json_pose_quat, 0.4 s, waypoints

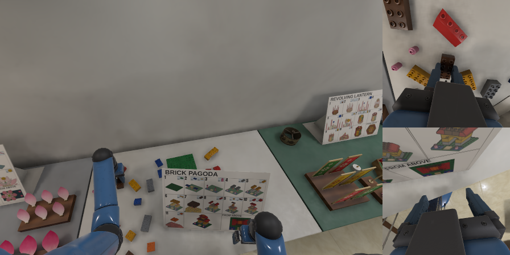R 232 -221 79, 0 0 -100, -3 -100 0, 94. L 499 373 31, 0 0 -100, 23 -97 0, 28. Base. Camera 109 0 852, 68 0 -73, 0 -100 0
{"right": {"position": [0.232, -0.221, 0.079], "rotation": [0.000, 1.000, -0.015, 0.001], "gripper": 0.094}, "left": {"position": [0.499, 0.373, 0.031], "rotation": [0.002, -0.993, -0.118, -0.002], "gripper": 0.028}, "base": [0.000, 0.000, 0.000]}

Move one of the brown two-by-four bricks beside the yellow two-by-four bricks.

{"left": {"position": [0.503, 0.368, 0.043], "rotation": [0.002, -0.993, -0.122, -0.002]}}
